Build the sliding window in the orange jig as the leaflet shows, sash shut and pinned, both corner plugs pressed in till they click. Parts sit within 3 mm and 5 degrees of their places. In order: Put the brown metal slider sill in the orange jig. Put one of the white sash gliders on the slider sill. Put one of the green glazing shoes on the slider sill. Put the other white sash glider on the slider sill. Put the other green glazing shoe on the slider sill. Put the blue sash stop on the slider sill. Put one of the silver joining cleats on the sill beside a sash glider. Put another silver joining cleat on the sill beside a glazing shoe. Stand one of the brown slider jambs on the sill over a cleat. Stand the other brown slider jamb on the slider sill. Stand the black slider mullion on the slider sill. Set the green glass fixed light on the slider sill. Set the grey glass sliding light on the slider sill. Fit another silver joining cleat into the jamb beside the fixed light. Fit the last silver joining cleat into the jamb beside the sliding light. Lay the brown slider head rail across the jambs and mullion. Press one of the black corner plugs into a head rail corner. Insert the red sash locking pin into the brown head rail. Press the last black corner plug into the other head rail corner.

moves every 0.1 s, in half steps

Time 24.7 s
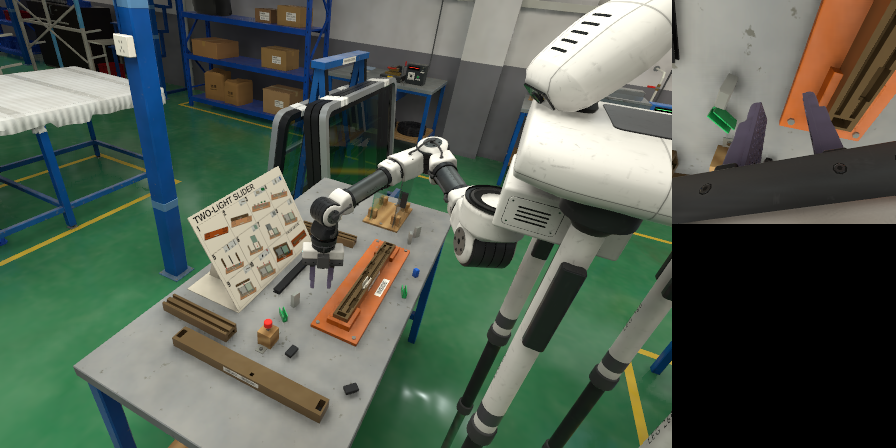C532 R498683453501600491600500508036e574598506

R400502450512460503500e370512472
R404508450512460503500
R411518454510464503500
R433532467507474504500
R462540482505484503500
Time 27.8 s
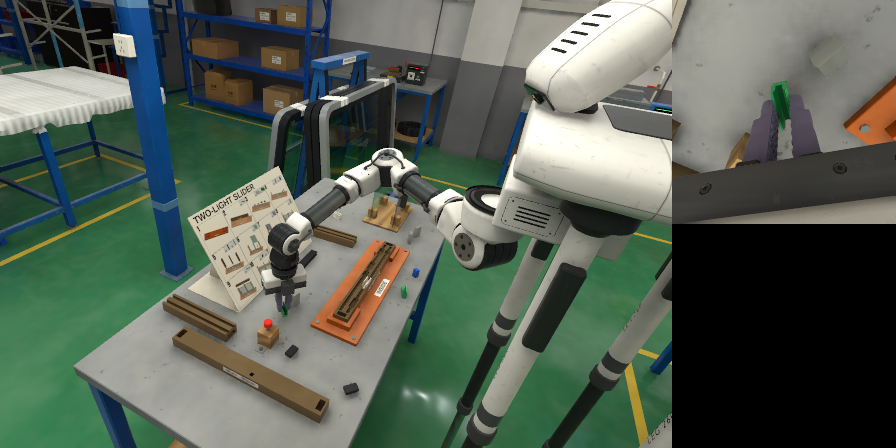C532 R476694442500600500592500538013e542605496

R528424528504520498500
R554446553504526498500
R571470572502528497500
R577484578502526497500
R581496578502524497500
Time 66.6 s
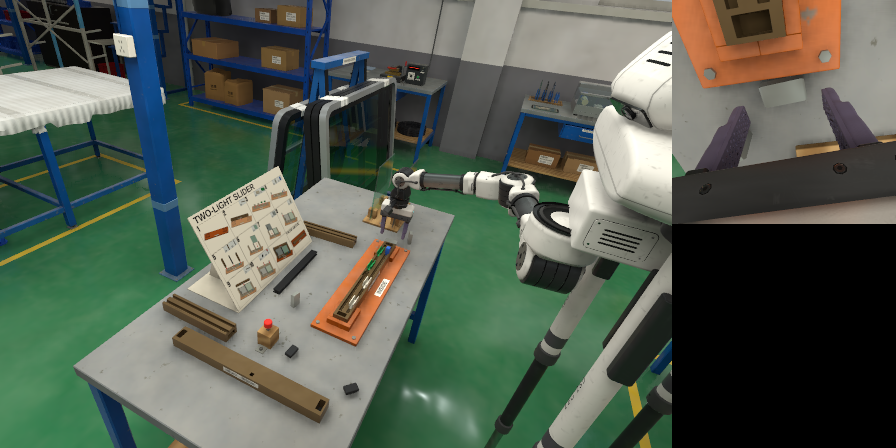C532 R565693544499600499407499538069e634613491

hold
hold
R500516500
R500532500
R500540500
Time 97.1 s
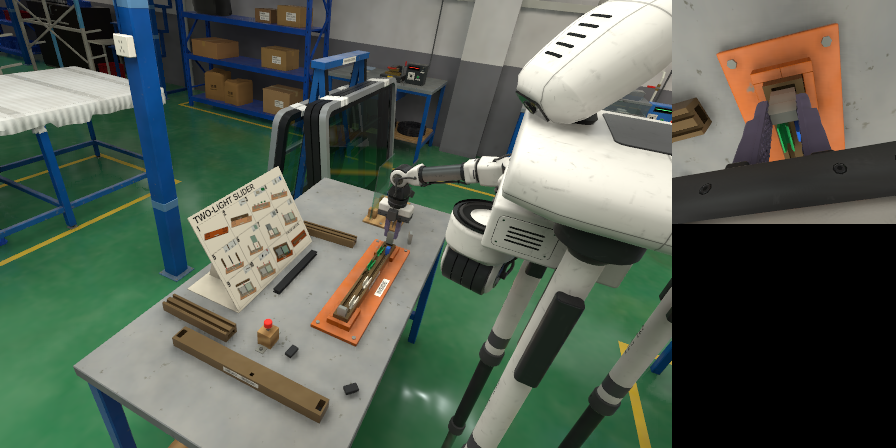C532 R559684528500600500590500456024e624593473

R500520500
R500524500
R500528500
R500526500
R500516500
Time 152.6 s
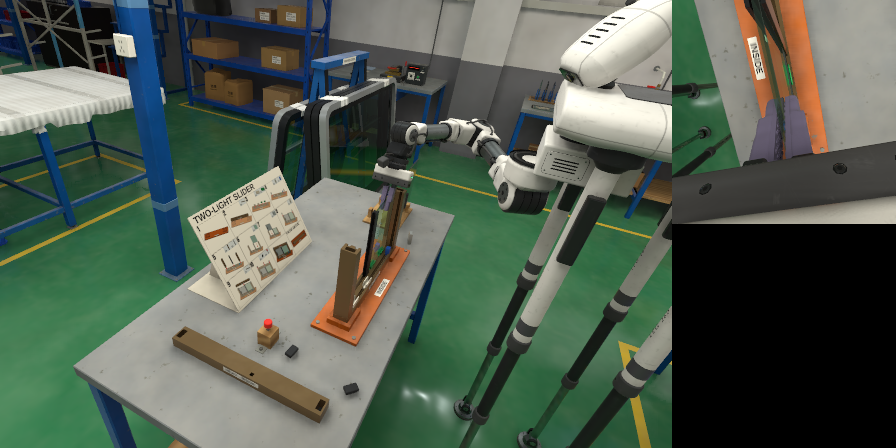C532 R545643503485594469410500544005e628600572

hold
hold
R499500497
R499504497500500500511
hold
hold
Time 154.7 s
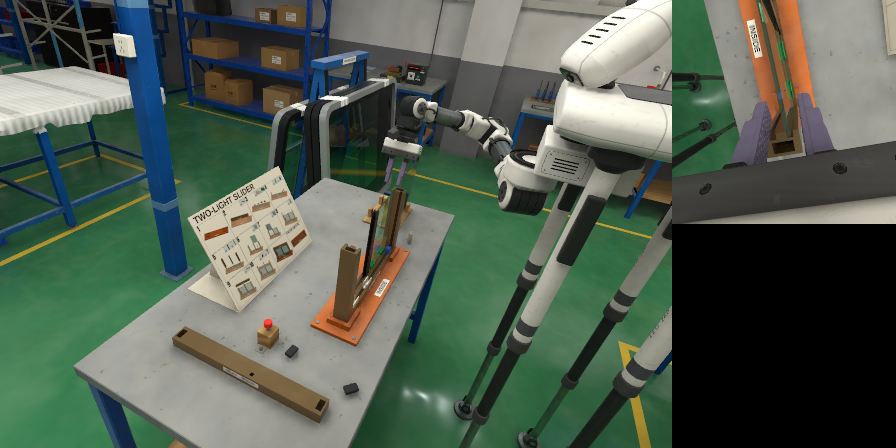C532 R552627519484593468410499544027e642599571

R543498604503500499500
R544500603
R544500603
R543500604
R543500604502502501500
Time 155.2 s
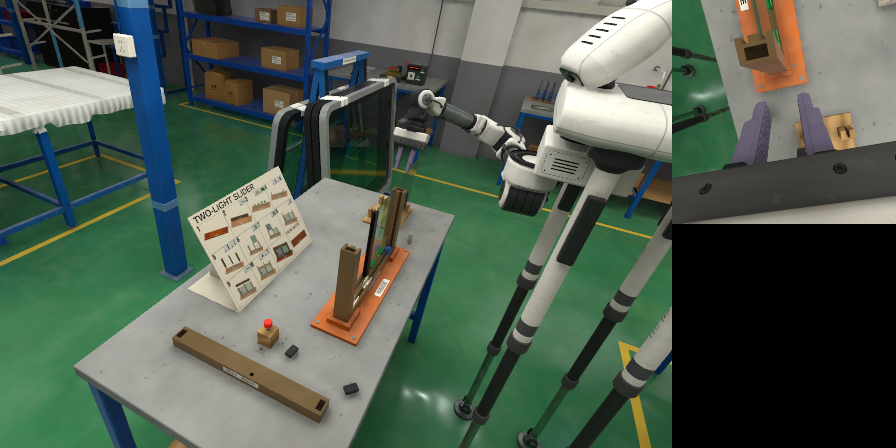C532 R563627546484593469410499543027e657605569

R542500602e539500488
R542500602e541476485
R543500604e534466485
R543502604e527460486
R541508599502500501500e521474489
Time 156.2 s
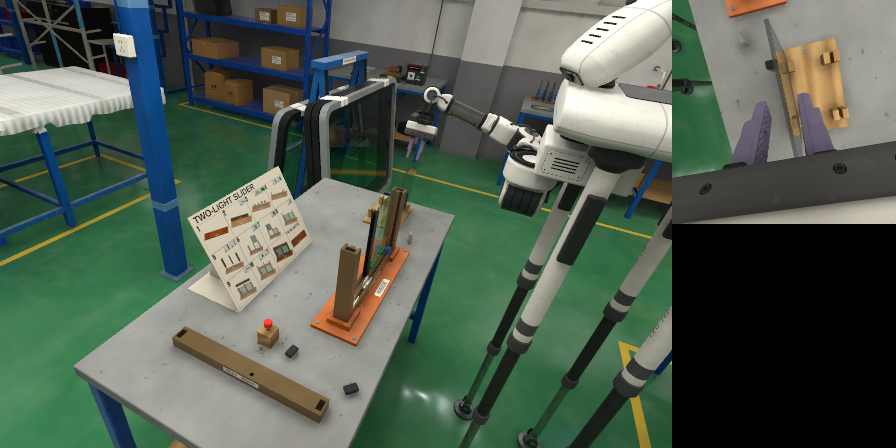C532 R580633587482593469410497544027e668603566

hold
hold
hold
R500514500
R500530500503500499500
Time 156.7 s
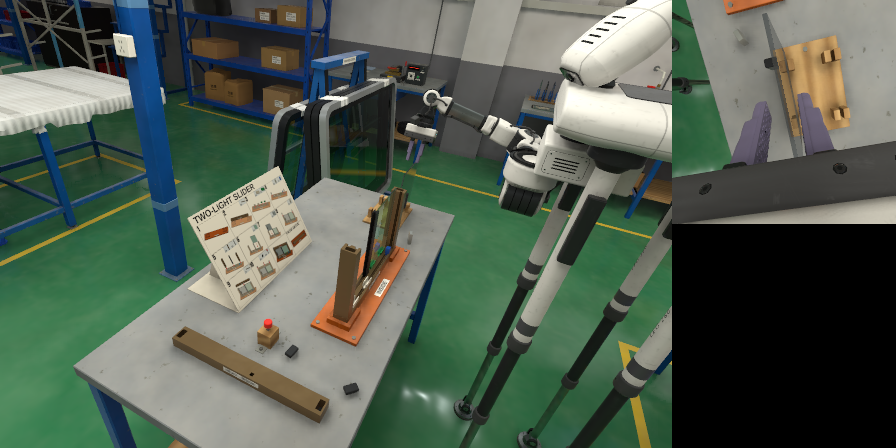C532 R580635587482594470410497544027e669604566

R500542500
R500544500
R500542500
R500542500
R500540500
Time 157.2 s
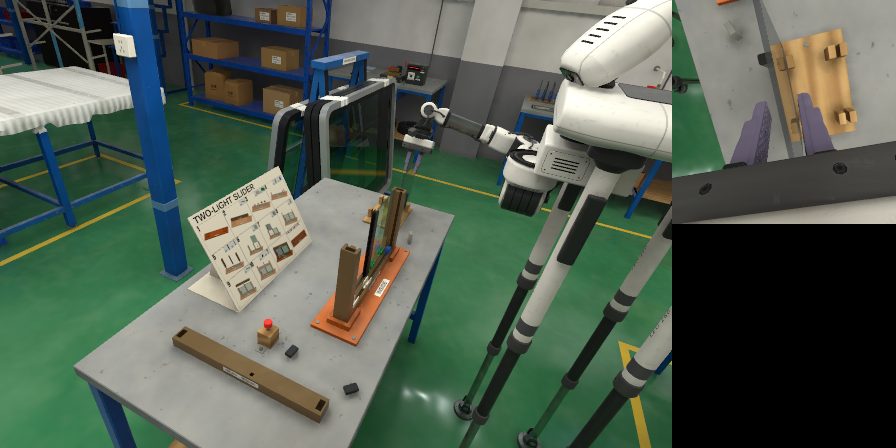C532 R580647587482594471410497544027e670609565

R500534500
R500520500
hold
R500500500
R500500500500500500473
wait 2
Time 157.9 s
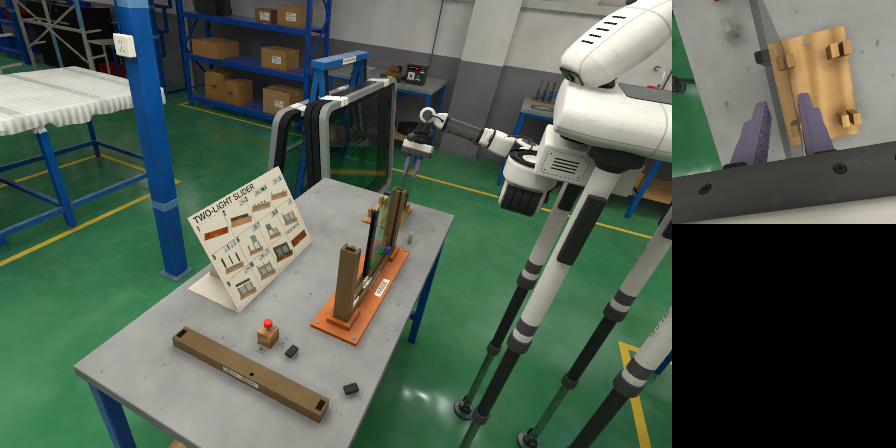C532 R580651587482594471410497544027e670612565

hold
hold
hold
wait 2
R500482500
R500460500
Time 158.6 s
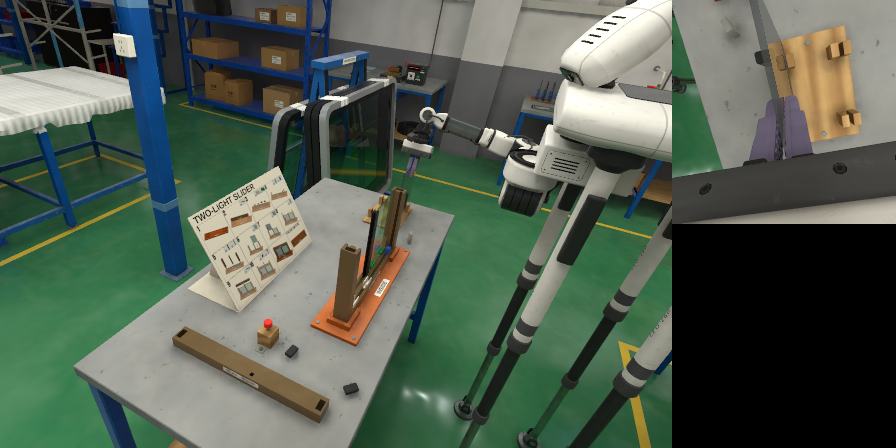C532 R580650587482594471410497544005e670611565

R501436498
R506422490
R515422460
R526432429
R529446408
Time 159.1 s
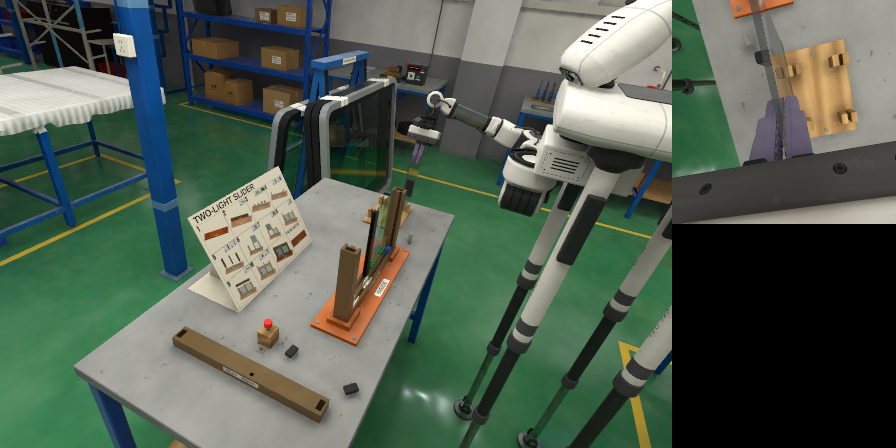C532 R582635582482594471410497544005e673603563

R525454399
R512456393e531474479
R499454392e515468486
R484452393e500460493
R473452396e484456500
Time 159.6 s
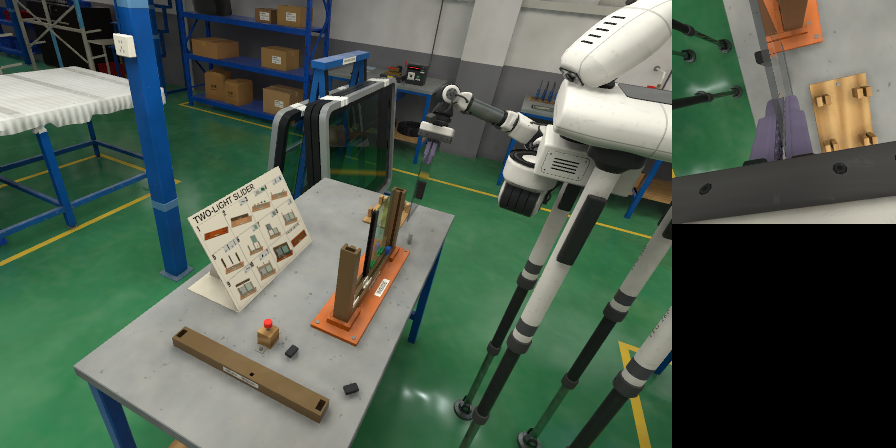C532 R585623553483594471410497544005e680596559

R466452396e472454504
R462452399e463454508
R460452399e456448507
R460452399498500499500e450442505
R460452399e445438502
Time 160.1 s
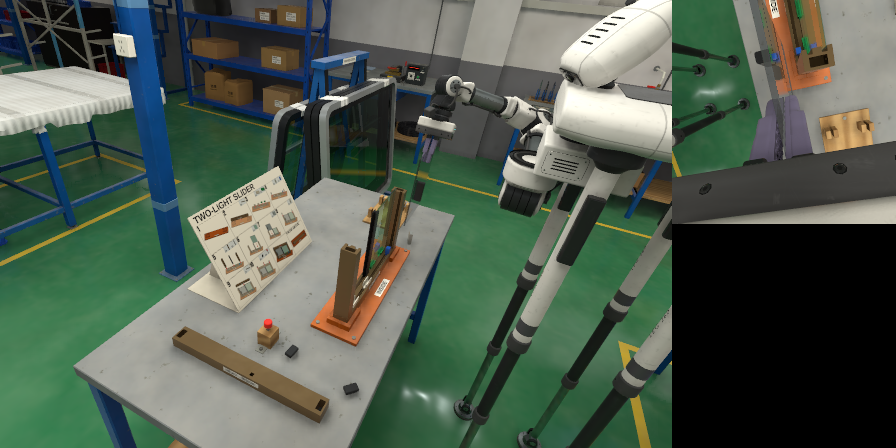C532 R576612527484594471410498544005e670583560

R460450399e438442503
R460452399499498502500e416468516
R458452398e397488525
R457452400e385492522
R457452400e372492515
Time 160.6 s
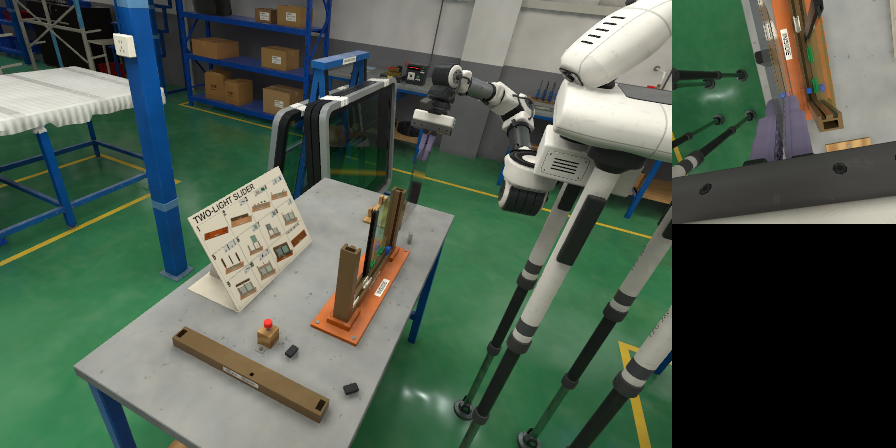C532 R566601502484594470410499544005e648575564

R460452399498500499500e360496508
R457452400e351498496
R450452403e357490478
R443454408e361488464
R434456415e360494454
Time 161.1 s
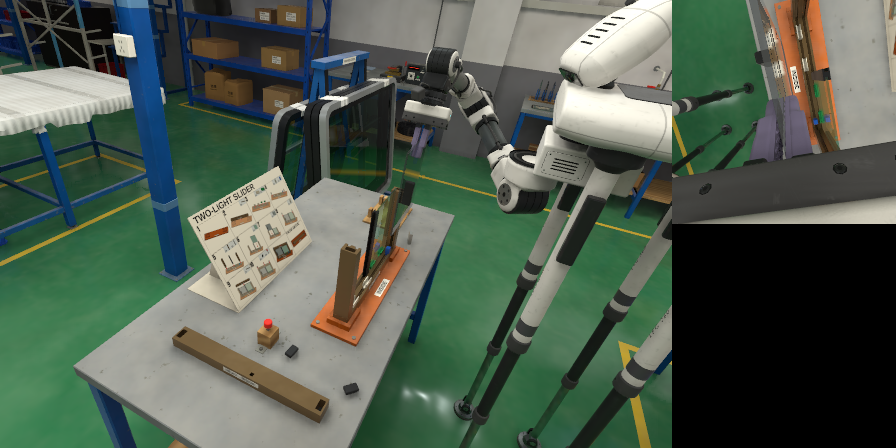C532 R554589477485594470410500544005e612572560

R427458424e377490445
R415464436e387496440
R413474446e407494440
R428498460498500499500
R452518476
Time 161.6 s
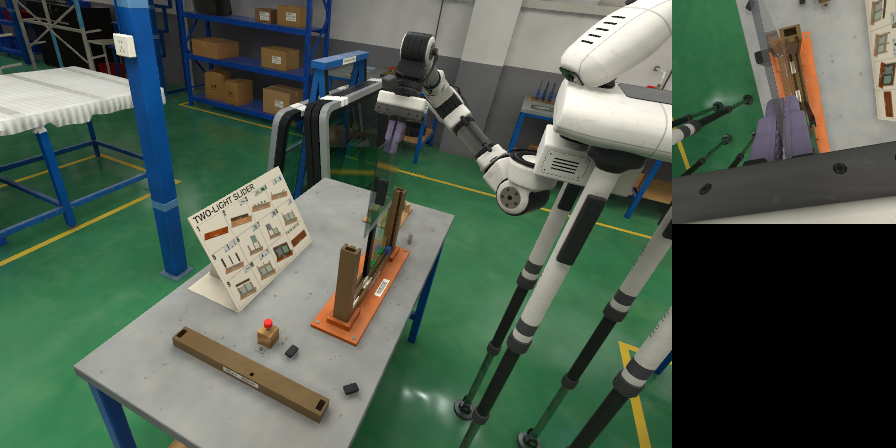C532 R535582462485594470410500543005e585571546

R477524491
R493516500
R501506503
R502500501
hold
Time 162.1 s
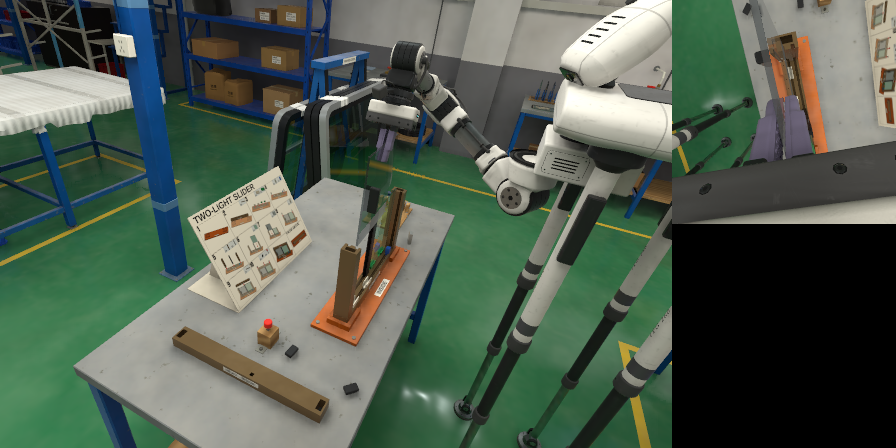C532 R531587460485594469410500544005e583572546

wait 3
R502496501
hold
hold
R502502501
R501506503
R501508503
R502508501
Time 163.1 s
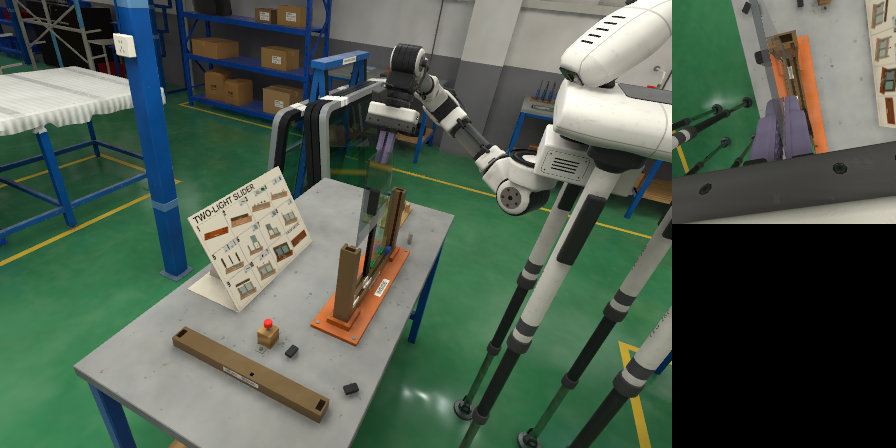C532 R531588460485594469410500543005e584573546

R500508500
R500506500
R502502501
hold
hold
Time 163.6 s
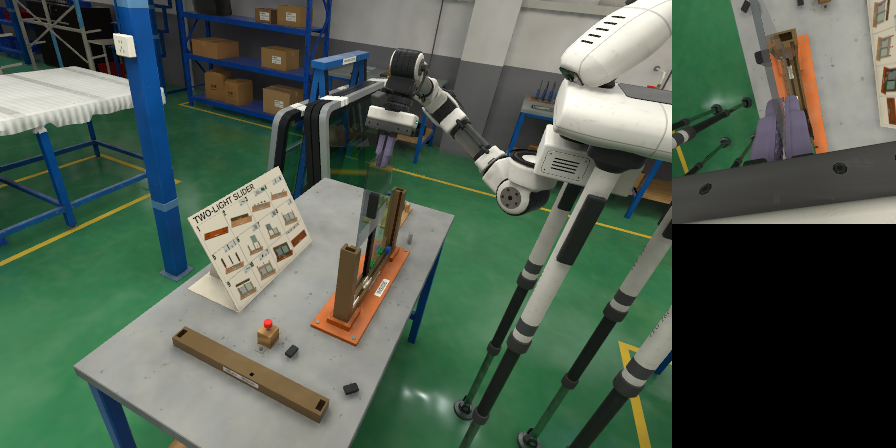C532 R531590460485594469410500544005e584574547

R500496500
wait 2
R502518501
R502540501
R502566501
R500578500
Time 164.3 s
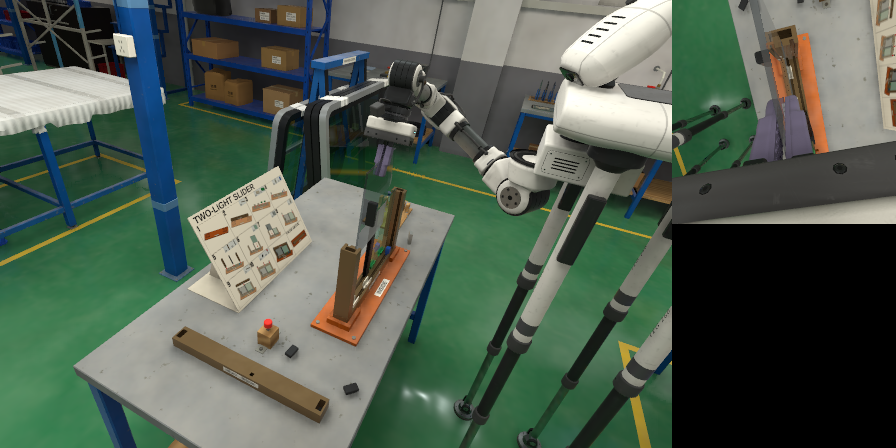C532 R531598460485594469410500544005e584578549

R502588501
R502588501
R502588501
R502588501
R502588501
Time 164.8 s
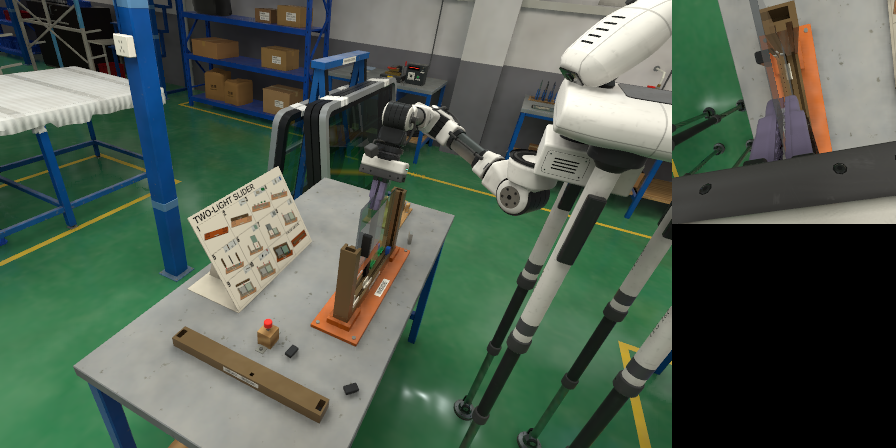C532 R531622460485594469410500544005e584589554

R502586501
R502574501
R503560499
R502542501
R502530501
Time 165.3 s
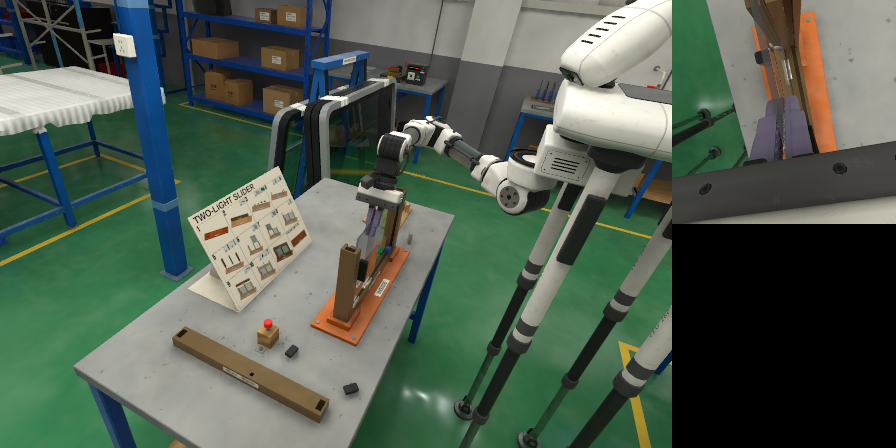C532 R531641460485594469410500544005e584597556

R502522501
R502518501
R502510501
hold
hold
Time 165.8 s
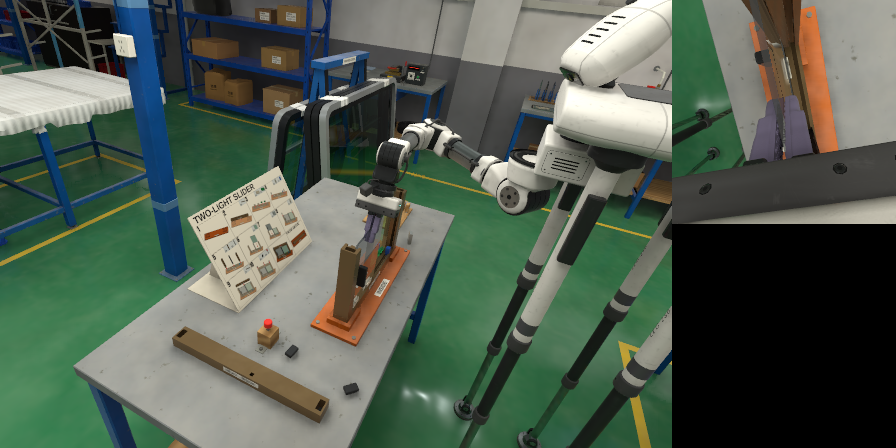C532 R531645460485594469410500544005e584599556

hold
R500502500500500500511
hold
hold
hold
R500498500
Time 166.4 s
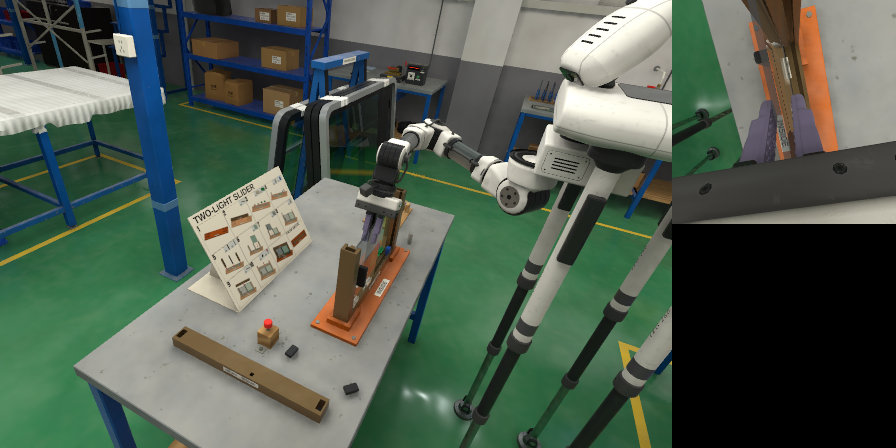C532 R531645460485594469410500544016e584599556

R500482500
R500462500
R498442499
R500432504500502500519
R507434532497506501500
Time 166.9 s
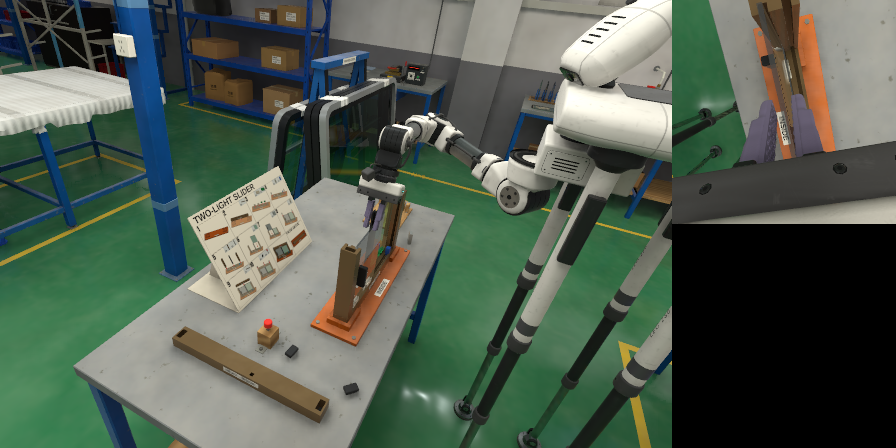C532 R531633461485594469410500545016e585594556

R514448566495512501500
R516468595493518503500
R510486608492522505500
R493498610492522505500e589546546
R474500610492522505500e572542531
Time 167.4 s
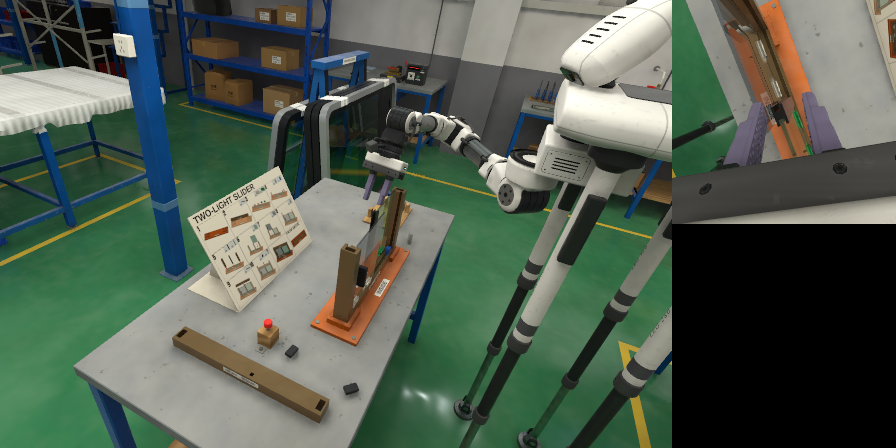C532 R532627486476591466419500559035e605598567

R456500609492522505500
R448500607492522505500
R442500603494522506500
R438500600493522508500
R436500599495522509500
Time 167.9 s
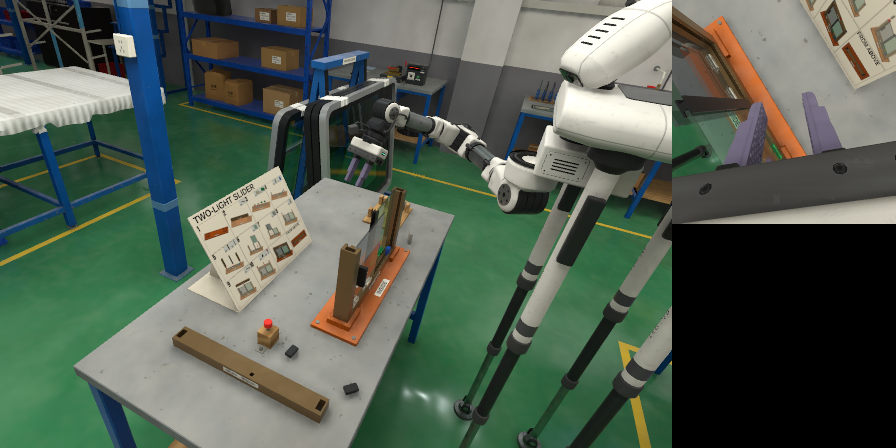C532 R520627510466588466431501572035e615605570

R438500600496524507500
R438500600496522507500
R436500599495522509500
R435508598495524509500
R432516595495524509500
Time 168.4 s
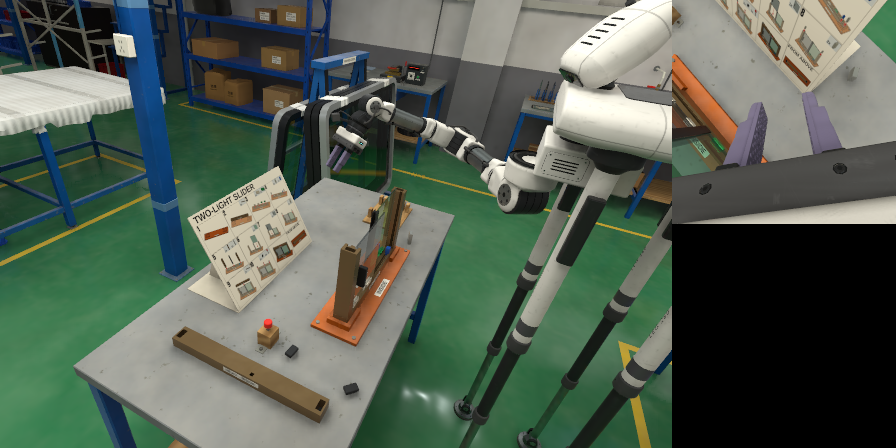C532 R502627538453583470448501585035e614608570

R430534586495524509500
R427550575496526511500
R430570559497528512500
R435584543497526512500
R440594527498524511500
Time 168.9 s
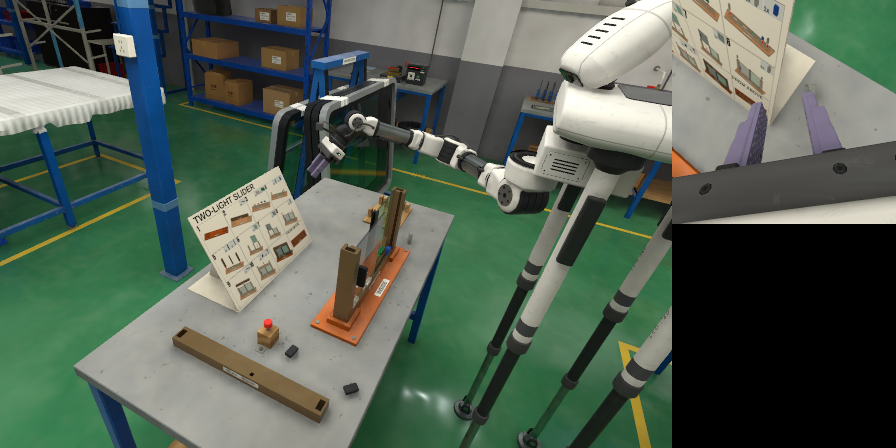C532 R486641553441578477466501594035e608617569

R443600517498522511500
R444602511498522511500
R447604511499522509500
R451604508499520509500
R456602507499518509500
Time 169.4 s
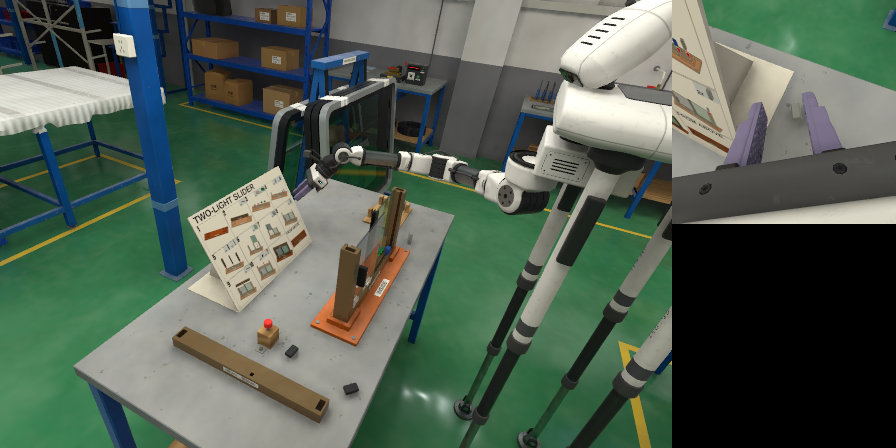C532 R471669558431572489486501599035e602630565

R470588503500512507500
R483568501500506504500
R492544498
R497524498
R498510499
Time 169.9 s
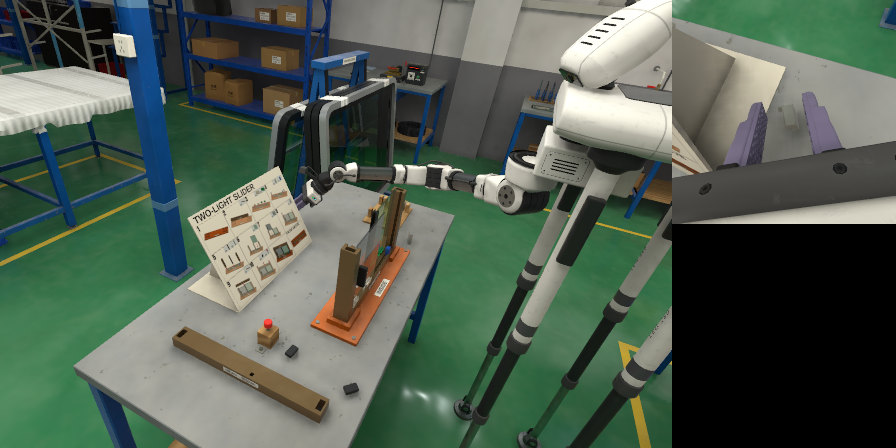C532 R468682559429570492490502599035e600638561

hold
hold
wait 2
R500510500
R503522499
R501534498
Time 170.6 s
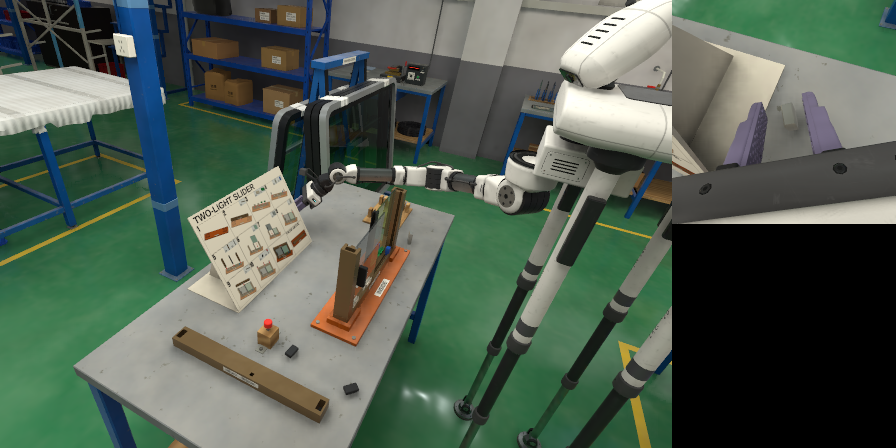C532 R468685559429570492490501599035e600639561

R500536500
R500534500
R502528501
R500516500
hold
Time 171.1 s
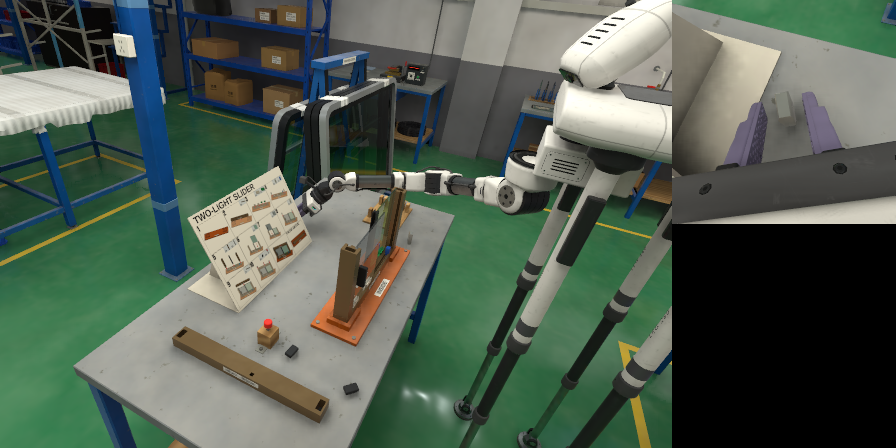C532 R468692559429570492490502600035e599643559

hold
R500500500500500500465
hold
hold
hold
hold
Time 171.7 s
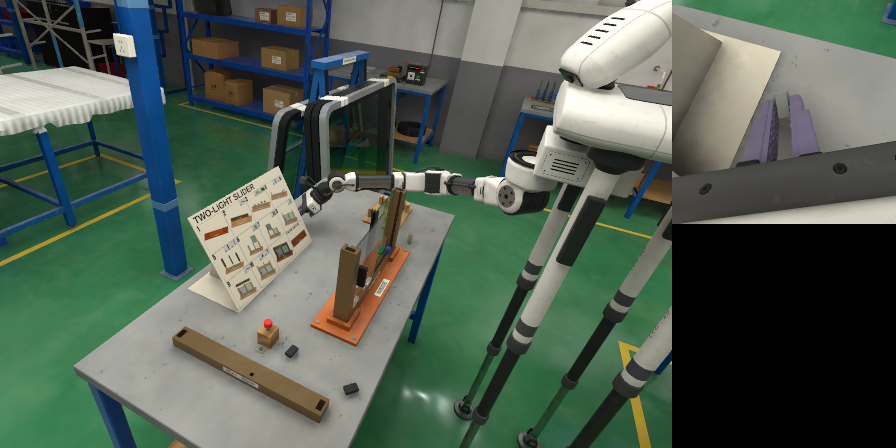C532 R468692559429570492490501600012e599643559

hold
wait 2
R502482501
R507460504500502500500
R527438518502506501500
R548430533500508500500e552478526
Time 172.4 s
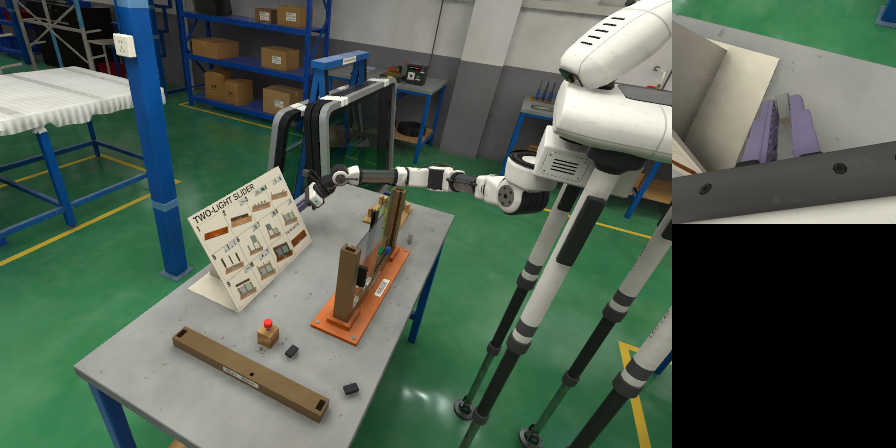C532 R471683561429570495493500600013e602640562

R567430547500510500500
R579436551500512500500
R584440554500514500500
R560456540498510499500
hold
